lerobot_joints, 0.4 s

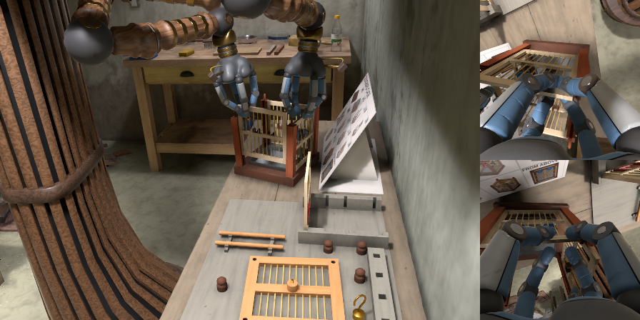R joints 1 81 -102 72 87 -89 -131, 659 100 232, -11 -20 -97, -91 -37 18, 32, tips 0 -26 179, 25 0 179, 0 26 179, -26 0 178. L joints -86 70 111 137 -48 -89 -36, 478 119 232, 20 -10 -98, -93 -34 -15, 0, tips 0 3 175, 7 -2 177, 0 -12 179, -8 -7 174. Torso joints 492. Camera 584 -1123 673, -9 89 -44, 100 7 -7
{"right_j1.pos": 1.3, "right_j2.pos": 81.1, "right_j3.pos": -101.6, "right_j4.pos": 71.7, "right_j5.pos": 87.3, "right_j6.pos": -89.2, "right_j7.pos": -130.9, "right_grip.pos": 16, "right_thumb_x.pos": 0.0, "right_thumb_y.pos": -25.7, "right_thumb_z.pos": 179.2, "right_index_x.pos": 25.5, "right_index_y.pos": -0.1, "right_index_z.pos": 178.6, "right_middle_x.pos": -0.4, "right_middle_y.pos": 26.1, "right_middle_z.pos": 179.2, "right_ring_x.pos": -25.9, "right_ring_y.pos": 0.2, "right_ring_z.pos": 178.5, "left_j1.pos": -85.6, "left_j2.pos": 70.1, "left_j3.pos": 111.4, "left_j4.pos": 137.0, "left_j5.pos": -48.4, "left_j6.pos": -88.9, "left_j7.pos": -35.8, "left_grip.pos": 0, "left_thumb_x.pos": 0.0, "left_thumb_y.pos": 3.1, "left_thumb_z.pos": 175.4, "left_index_x.pos": 6.8, "left_index_y.pos": -1.6, "left_index_z.pos": 176.8, "left_middle_x.pos": 0.5, "left_middle_y.pos": -12.0, "left_middle_z.pos": 179.0, "left_ring_x.pos": -8.3, "left_ring_y.pos": -6.8, "left_ring_z.pos": 174.4, "t1.pos": 491.6}

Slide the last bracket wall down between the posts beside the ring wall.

{"right_j1.pos": 6.5, "right_j2.pos": 84.0, "right_j3.pos": -99.4, "right_j4.pos": 79.9, "right_j5.pos": 88.2, "right_j6.pos": -89.3, "right_j7.pos": -132.8, "right_grip.pos": 16, "right_thumb_x.pos": 0.0, "right_thumb_y.pos": -25.7, "right_thumb_z.pos": 179.2, "right_index_x.pos": 25.6, "right_index_y.pos": 0.2, "right_index_z.pos": 178.5, "right_middle_x.pos": -0.2, "right_middle_y.pos": 25.6, "right_middle_z.pos": 178.9, "right_ring_x.pos": -25.7, "right_ring_y.pos": 0.3, "right_ring_z.pos": 178.5, "left_j1.pos": -85.6, "left_j2.pos": 70.2, "left_j3.pos": 111.1, "left_j4.pos": 137.1, "left_j5.pos": -48.6, "left_j6.pos": -89.1, "left_j7.pos": -36.1, "left_grip.pos": 0, "left_thumb_x.pos": 0.0, "left_thumb_y.pos": -21.6, "left_thumb_z.pos": 155.9, "left_index_x.pos": -32.0, "left_index_y.pos": -0.4, "left_index_z.pos": 142.1, "left_middle_x.pos": -1.5, "left_middle_y.pos": 31.1, "left_middle_z.pos": 143.0, "left_ring_x.pos": 24.7, "left_ring_y.pos": -2.3, "left_ring_z.pos": 144.9, "t1.pos": 490.1}
